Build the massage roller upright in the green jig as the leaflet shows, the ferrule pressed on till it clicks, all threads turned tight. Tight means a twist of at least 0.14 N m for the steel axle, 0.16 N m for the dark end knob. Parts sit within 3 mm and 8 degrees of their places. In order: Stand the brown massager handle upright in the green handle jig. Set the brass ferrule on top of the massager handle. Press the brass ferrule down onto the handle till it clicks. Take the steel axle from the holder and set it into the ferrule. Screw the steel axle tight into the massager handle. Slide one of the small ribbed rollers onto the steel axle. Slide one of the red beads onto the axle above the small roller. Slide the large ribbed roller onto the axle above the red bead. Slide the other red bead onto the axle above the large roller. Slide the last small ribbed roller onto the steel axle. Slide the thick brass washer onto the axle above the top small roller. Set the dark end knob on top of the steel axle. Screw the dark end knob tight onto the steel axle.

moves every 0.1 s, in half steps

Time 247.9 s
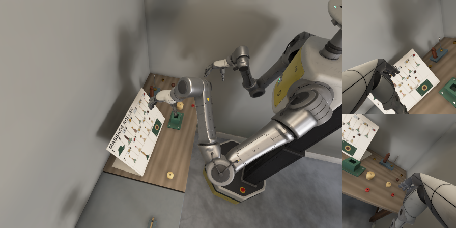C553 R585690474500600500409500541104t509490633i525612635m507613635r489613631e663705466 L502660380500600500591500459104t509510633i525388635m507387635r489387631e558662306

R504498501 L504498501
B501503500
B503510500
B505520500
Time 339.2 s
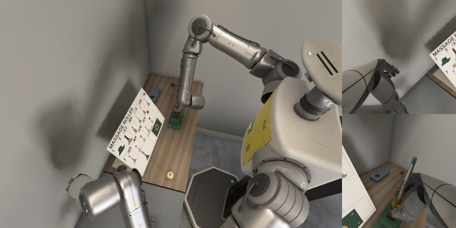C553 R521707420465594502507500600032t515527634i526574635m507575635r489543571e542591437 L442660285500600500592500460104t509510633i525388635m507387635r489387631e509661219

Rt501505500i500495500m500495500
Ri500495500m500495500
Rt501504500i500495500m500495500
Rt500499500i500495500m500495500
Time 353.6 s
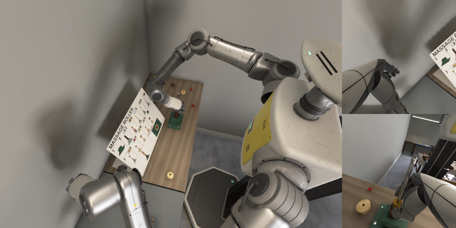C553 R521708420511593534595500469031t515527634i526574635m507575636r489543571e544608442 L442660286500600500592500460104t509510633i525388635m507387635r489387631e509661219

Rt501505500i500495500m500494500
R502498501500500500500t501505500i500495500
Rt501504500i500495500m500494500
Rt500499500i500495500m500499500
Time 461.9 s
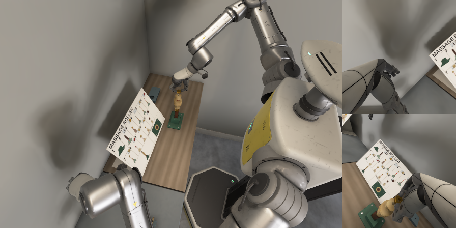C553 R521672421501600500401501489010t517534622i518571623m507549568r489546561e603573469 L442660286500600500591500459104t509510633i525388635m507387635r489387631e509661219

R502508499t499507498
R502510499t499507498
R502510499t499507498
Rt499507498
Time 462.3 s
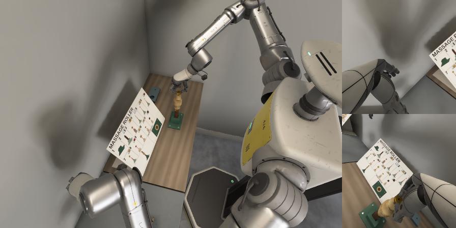C553 R521673421501600499401501489010t517534622i518571623m507549568r489546561e602575470 L442660286500600500591500459104t509510633i525388635m507387635r489387631e509661219

Rt499507498
Rt499507498
Rt499507498
R502504499t499507498
R502512501t499507498
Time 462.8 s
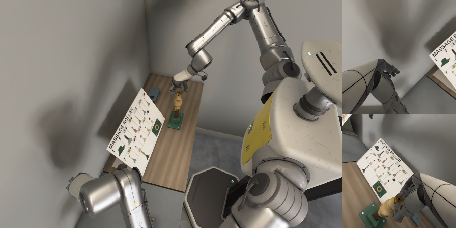C553 R521675421501600499401501489010t517534622i518571623m507549568r489546561e602575470 L442660286500600500591500459104t509510633i525388635m507387635r489387631e509661219

R502518501t499507498
R502518499t499507499
R504512499t499507499
Rt499507498
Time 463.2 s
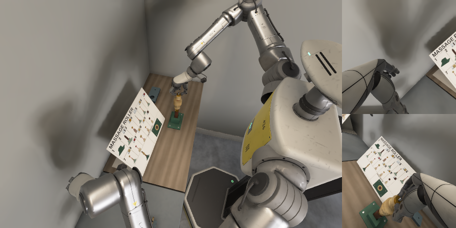C553 R521678421501600499401501489010t517534623i518571623m507549568r489546561e600577470 L442660286500600500591500459104t509510633i525388635m507387635r489387631e509661219

Rt499507498
Rt499507498
Rt499507498
Rt499507498
Rt499507498
R500500500t499507498
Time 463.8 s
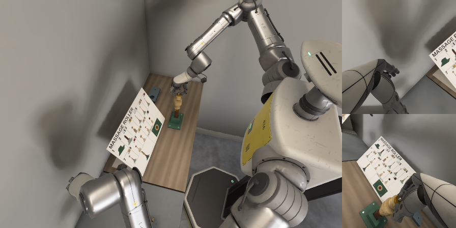C553 R521678421501600499401501489010t517534622i518571623m507549568r489546561e600577470 L442660286500600500591500459104t509510633i525388635m507387635r489387631e509661219

Rt499507498
Rt499507498
Rt499507498
Rt499507498
Rt499506498i501494498
Rt500502499i501498499
Rt500499500i500501500
hold
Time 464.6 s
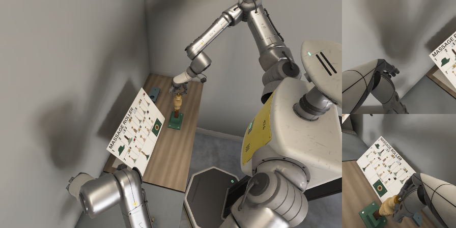C553 R521678421501600499401501489011t517533622i518571623m507549568r489546561e600577470 L442660286500600500591500459104t509510633i525388635m507387635r489387631e509661219

Rt500499500
Rt500499500i500501500
Rt499497500i499503500
Rt499492500i499507500m500499503r500499503
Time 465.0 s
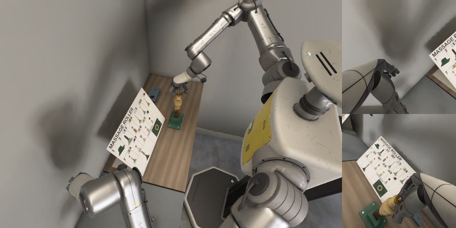C553 R521678421501600499401501489014t516531622i518573623m507549568r489546561e600577470 L442660286500600500591500459104t509510633i525388635m507387635r489387631e509661219

Ri499508501m500498507r500499506
Rt499496500i499507501m500498508r500499506
R502496501i500501501m500499508r500499506
R501486513i500497500r500498505e505486497
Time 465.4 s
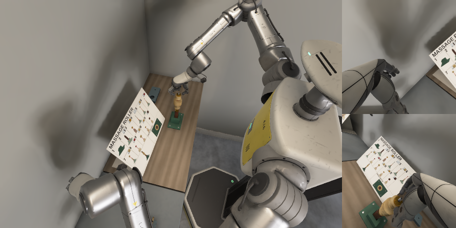C553 R521678421501600499401501489023t515525622i517581623m507547575r489545567e600577470 L442660286500600500591500459104t509510633i525388635m507387635r489387631e509661219

R498474531501500502500i500496500m500500503e518478496
R498472547m500500502
R498476555
R498484549
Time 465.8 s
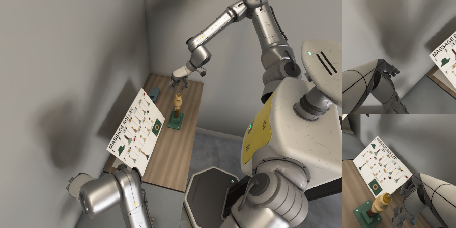C553 R520673430500600500401500489021t515525622i517577624m506547580r489543571e606573470 L442660286500600500591500459104t509510633i525388635m507387635r489387631e509661219

R497492534
R499496518
hold
R502498499
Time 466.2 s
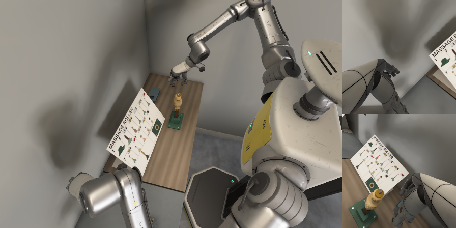C553 R519672435500600499401500489021t515525622i517577624m506547580r489543571e609573470 L442660287500600500591500459104t509510633i525388635m507387635r489387631e509661219

hold
hold
Rt499498502i500503503m500500503
Rt497489509i501514510m499504521
Rt495477512i502526512m499522543
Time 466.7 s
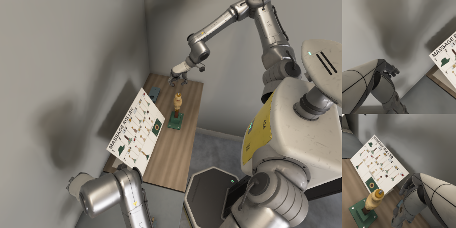C553 R519672435500600499401500489027t514521626i517583629m506546588r489543571e609573470 L442660286500600500591500459104t509510633i525388635m507387635r489387631e509661219

Rt494470507i507528506m500556547
Ri504516501m500554530
Ri506508499m501541510
Rt499496499m501518501
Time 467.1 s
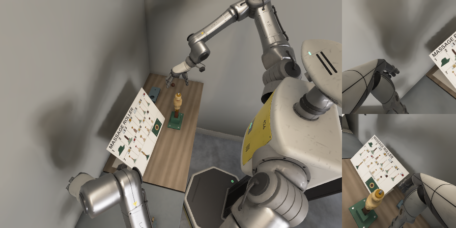C553 R519672435500600499401500489100t509492634i523611635m506605636r489543571e609573470 L442660286500600500591500459104t509510633i525388635m507387635r489387631e509661219

hold
R502500501t500502500i501499500m501499499
R503506513500508500500t501506501i500495501m500493500
R503516530500516500500t501509500i500493500m500491500
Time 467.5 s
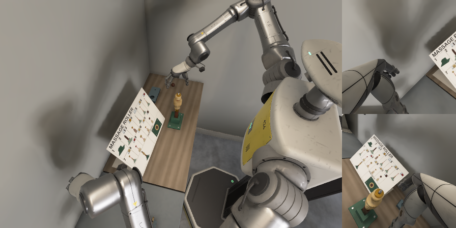C553 R519672435500600499401500489102t509492634i526611635m507610635r489543571e609574470 L442660286500600500591500459104t509510633i525388635m507387635r489387631e509661219

R502528548500524500500t502510500i500491500m500490500
R502536565500532500500t502510500i500491500m500490500
R502540573500536500500t502510500i500490500m500489500
R503540575502536501500t502510500i500490500m500489500e492522506
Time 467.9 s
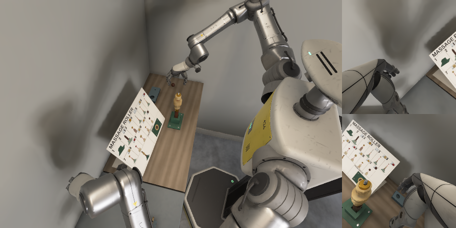C553 R519680448500600498401501512074t511507634i526597636m507596635r489543571e609577472 L442660286500600500591500459104t509510633i525388635m507387635r489387631e509661219

R502540573502536501500t502511500i500489500m500489500e486522505
R502542573502538501500t502510500i500489500m500490500e484526506
R501542575502538501500t500503500i500495500m500495500
R501542575502538501500t500502500i500496500m500497500
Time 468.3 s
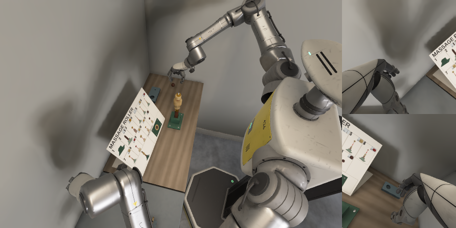C553 R519689464500600498407501538050t513518634i526585636m507583635r489543571e607582473 L442660286500600500591500459104t509510633i525388635m507387635r489387631e509661219

R503542575502538501500t500501500m500498500
R501540575502536501500t501515498i499491499m500492498r500501498
R501542575502536501500t500501500i500498500m500499500r500500501
R502542573502538501500t500498500m500502500r500500501
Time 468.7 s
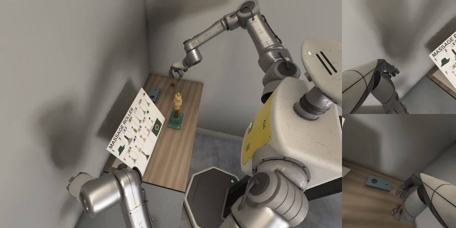C553 R519698480500600498421501561036t515526633i525579635m507578634r489544570e604589474 L442660287500600500591500459104t509510633i525388635m507387635r489387631e509661219

R503548569504538499500t499494501m500504501
R500552564502538499500e457538497
R501558560502538501500e452544496
R501560558502536501500
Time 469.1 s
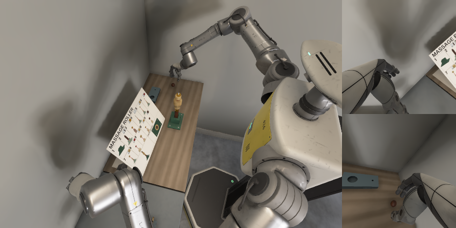C553 R519709494500600498440501580046t513520634i526581636m507582635r489543571e597597474 L442660287500600500591500459104t509510633i525388635m507387635r489387631e509661219

R502562556502536501500
R502560554502536501500
R502552548502532501500
R502544540502526499500
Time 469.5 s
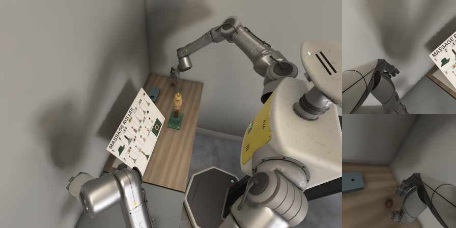C553 R519721504500600498460501591046t513520634i526581636m507582635r489543571e589608473 L442660287500600500591500459104t509510633i525388635m507387635r489387631e509661219

R501530529502520501500
R499520518502514501500
R500508508
R502502501502502501500
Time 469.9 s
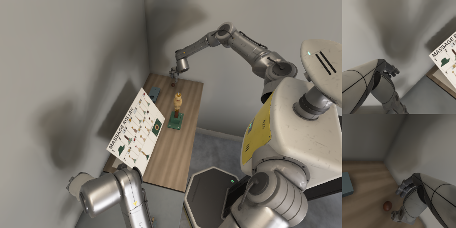C553 R519727510500600499472501596046t513520634i526581636m507582635r489543571e585614471 L442660287500600500591500459104t509510633i525388635m507387635r489387631e509661219

hold
hold
hold
R496518499
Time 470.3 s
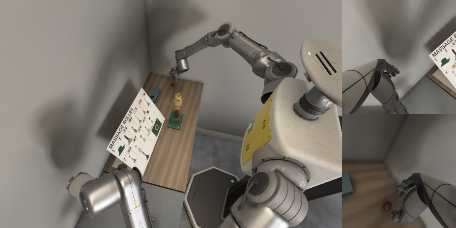C553 R519727510500600499472500596046t513520634i526581636m507582635r489543571e585614471 L442660287500600500591500459104t509510633i525388635m507387635r489387631e509661219

R490536497
R491548496
R496544499502500501500
R501538498
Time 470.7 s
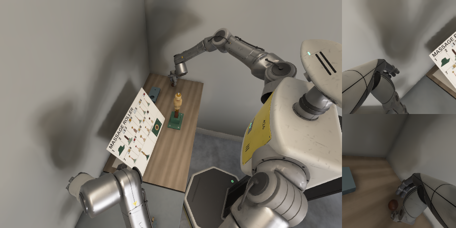C553 R517736510500600500472501596046t513520634i526581636m507582635r489543571e581621469 L442660287500600500591500459104t509510633i525388635m507387635r489387631e509661219

R502526499
R502512499
hold
R501500498
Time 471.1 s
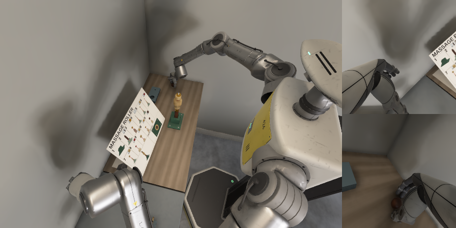C553 R517740510500600500472500596046t513520634i526581636m507582635r489543571e580625468 L442660287500600500591500459104t509510633i525388635m507387635r489387631e509661219

hold
R502498499
hold
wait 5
R503498497
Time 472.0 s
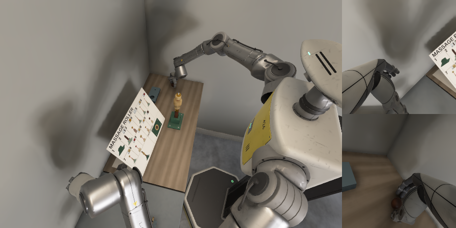C553 R517740510500600500472500596046t513520634i526581636m507582635r489543571e580625468 L442660287500600500591500459104t509510633i525388635m507387635r489387631e509661219

hold
hold
hold
Rt501505500i500496500m500497500
Rt501506500i500494500m500495500
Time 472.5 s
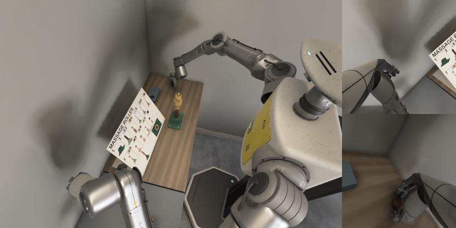C553 R517740510500600500472500596041t514522634i526579636m507580635r489543571e580625468 L442660287500600500591500459104t509510633i525388635m507387635r489387631e509661219

Rt501506500i500494500m500495500
Rt501505500i500494500m500495500
Rt501504500i500494500m500495500
Rt501504500i500494500m500495500
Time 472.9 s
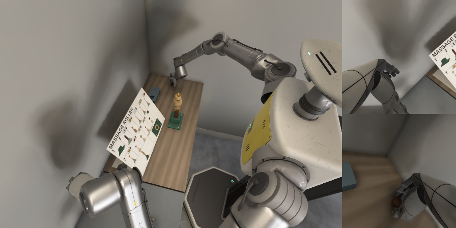C553 R517740510500600500472500596029t515528634i526572636m507574635r489543571e580625468 L442660287500600500591500459104t509510633i525388635m507387635r489387631e509661219

Rt501504500i500494500m500495500
Rt500499500i500499500m500495500
Rm500495500
Rm500495500
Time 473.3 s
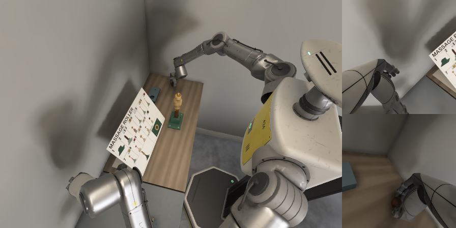C553 R517740510500600500472500596026t515527634i526570636m507567636r489543571e580625468 L442660287500600500591500459104t509510633i525388635m507387635r489387631e509661219

Rt500504499i500497499m500500499
Rt501508499i499495499m500499499r500500498
Rt501509499i499495499m500499499r500500497
Rt500506499r500500497
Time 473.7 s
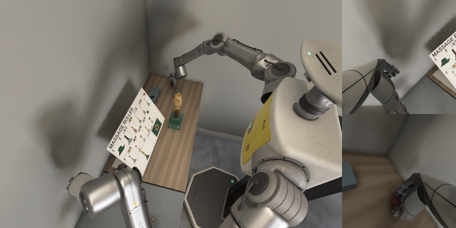C553 R517740510500600500472500596023t515529634i526569636m507567635r489543570e580625468 L442660287500600500591500459104t509510633i525388635m507387635r489387631e509661219

R502486499t500507498i499494498r500500497
R503466497t500508498i499493498m500498499r500500497
R503450490500496500500t500509498m500497499r500500497
R502440478500490500500t500510498i499493498r500500497
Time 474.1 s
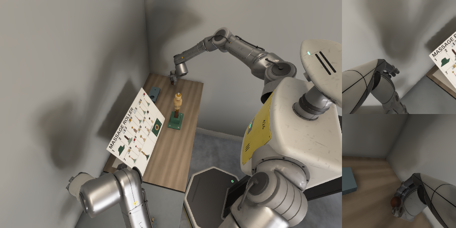C553 R517733509500600500470500596022t515529634i526569636m507566634r489543565e582620469 L442660287500600500591500459104t509510633i525388635m507387635r489387631e509661219

R504436460500484500500t500511497i499492498m500497499r500501497
R504426439500478500500t501513497i499491498m500497499r500501497
R505420427499472498500t501513497e525426509
R504418420499470498500t500512497r500501498e530426506
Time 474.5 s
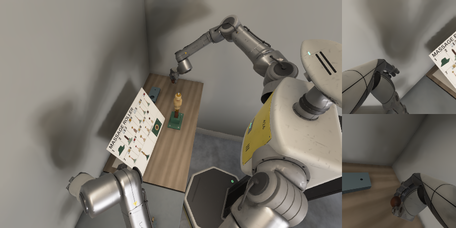C553 R517718496500600501454499589021t515530634i526569636m507566634r489544562e588605472 L442660287500600500591500459104t509510633i525388635m507387635r489387631e509661219

R506418421498470499500t500512497
R506418421498470499500t500512497r500501499
R506418421498468499500t500512497r500502499
R506418421499468498500t500512497i498490497
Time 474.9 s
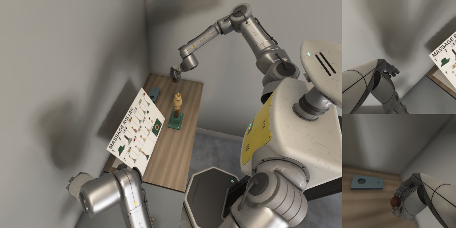C553 R518701480499600501436499577021t515530634i526569636m507565634r489547560e597593473 L442660287500600500591500459104t509510633i525388635m507387635r489387631e508661219

R504418422499470498500t500512497
R504418422498470499500t500512497
R504418420498470499500t500512497e527452493
R506418421498470499500t500512497
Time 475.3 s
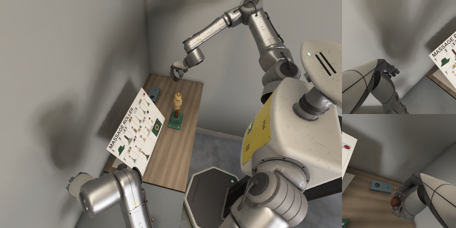C553 R519684464499600501421499561021t515530634i526569636m507565634r489547560e605582472 L442660287500600500591500459104t509510633i525388635m507387635r489387631e508661219

R504418422499470498500t500512497
R504418422499468498500t500512497
R505424419498468499500t500512497
R509438411498468499500t500512497
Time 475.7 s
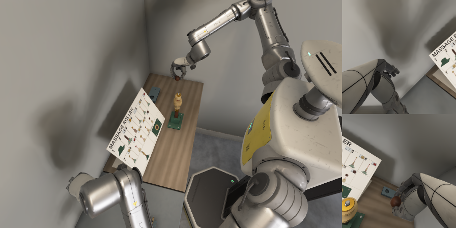C553 R520668447500600501409499542021t515530634i526569636m507565634r489547560e611575471 L442660286500600500591500459104t509510633i525388635m507387635r489387631e509661219

R513460410498470499500t500512497e496480493
R514486415498474499500t500512497e479486493
R512504431498480499500t500512497
R510508453498486499500t500512497
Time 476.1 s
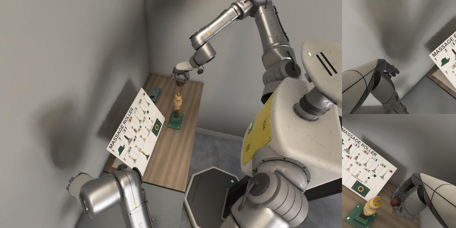C553 R522666431500600501404499526021t515530634i526569636m507565634r489547560e609572469 L442660286500600500591500459104t509510633i525388635m507387635r489387631e509661220

R507504473498492499500t500512497
R505502487498496499500t500512497
Rt500512497
Rt500512497
R502498501t500512497
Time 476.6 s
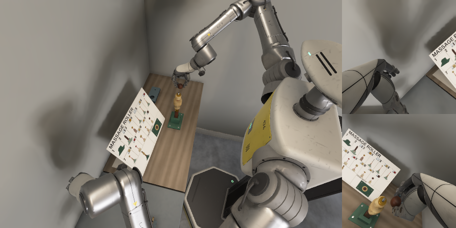C553 R523666429500600500403500524021t515530634i526569636m507565634r489547560e607572469 L442660286500600500591500459104t509510633i525388635m507387635r489387631e509661219

Rt500512497
Rt500512497
R502498501t500512497
Rt500512497
Rt499512497
Rt499512497
Rt499512497
Rt499512497
Rt499512497e484480490
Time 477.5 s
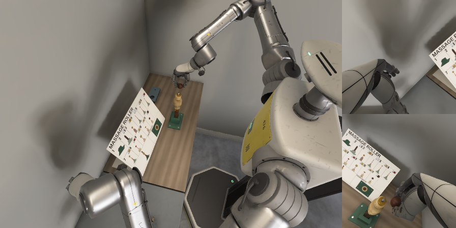C553 R522666429500600500403500524021t515530634i526569636m507565634r489547560e608572469 L442660286500600500591500459104t509510633i525388635m507387635r489387631e509661219

Rt499512497e478464482
Rt499512497e472452474
Rt499512497e468452471
Rt499512497e467450469
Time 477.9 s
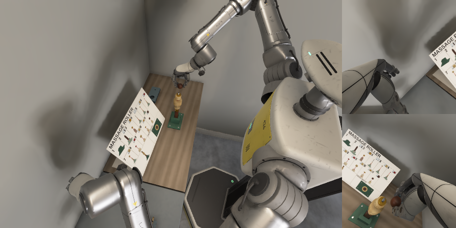C553 R522666429500600500403500524021t515530634i526569636m507565634r489547560e603563465 L442660286500600500591500459104t509510633i525388635m507387635r489387631e509661219

Rt499512497e470460472
Rt499512497
R504500501t499512497
Rt499512497
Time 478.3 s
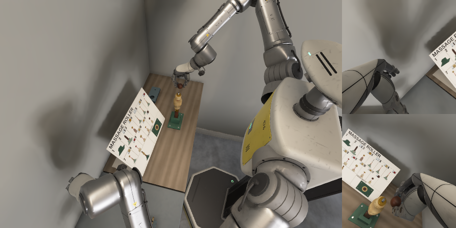C553 R522666429500600500403500524021t515530634i526569636m507565634r489547560e600558461 L442660286500600500591500459104t509510633i525388635m507387635r489387631e509661219

Rt499512497
Rt499512497
Rt499512497
Rt499512497
Rt499512497
Rt499512497
Rt499512497
R501498496t499512497
R499498489t499512497
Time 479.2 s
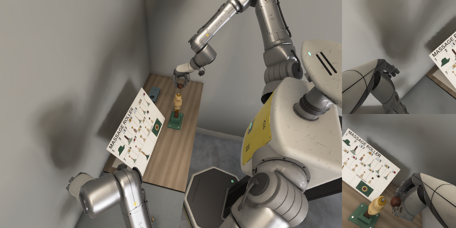C553 R522666429500600500403500524021t515530634i526569636m507565634r489547560e600558461 L442660286500600500591500459104t509510633i525388635m507387635r489387631e509661219

R497500481t499512497e484512504
R497502472t499512497e480518505
R497502470t499512497e475512500
R496502474t499512497
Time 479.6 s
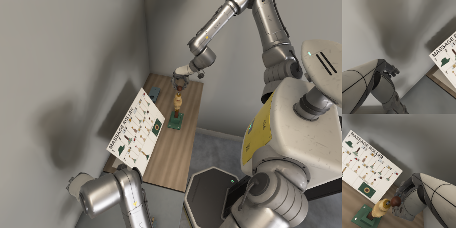C553 R521667424500600500403500524021t515530634i526569636m507565634r489547560e597560462 L442660286500600500591500459104t509510633i525388635m507387635r489387631e509661219

R497504481t499512497
R501506490t499512497
R503508497t499512497
R502508499t498512497
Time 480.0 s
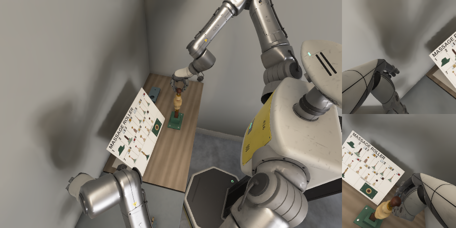C553 R520668421500600500403500524021t515530634i526569636m507565634r489547560e594561461 L442660286500600500591500459104t509510633i525388635m507387635r489387631e509661219

R502508501t498512497
R502510501t498512497
R502510501t498512497
Rt498512497
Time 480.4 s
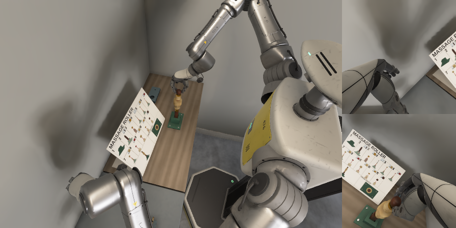C553 R520670421500600500403500524021t515530634i526569636m507565634r489547560e592563462 L442660286500600500591500459104t509510633i525388635m507387635r489387631e509661219

Rt498512497m500498499
R504498499t498512497
Rt498512497
Rt498512497
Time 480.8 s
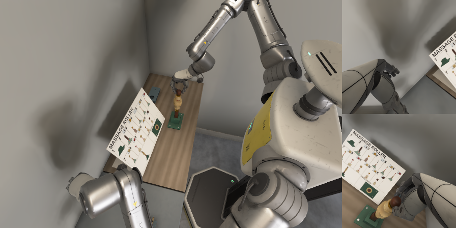C553 R520670421500600500403500524021t515530634i526569636m507565634r489547560e592563462 L442660286500600500591500459104t509510633i525388635m507387635r489387631e509661219

R502502501t498512497
R502504501500516500500t498512497
R504502499500546500500t498512497
R504500499500578500500t498512497i498490497e426508474
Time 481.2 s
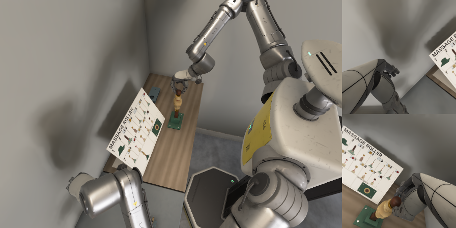C553 R520671421500600500405500532021t515530634i526569636m507565634r489547560e589564461 L442660286500600500591500459104t509510633i525388635m507387635r489387631e509661219

R505500497502602501500t498512497
R503500497502614499500t498512497e388514448
R503500495502618499500t498512497
R503500495502618499500t498512497
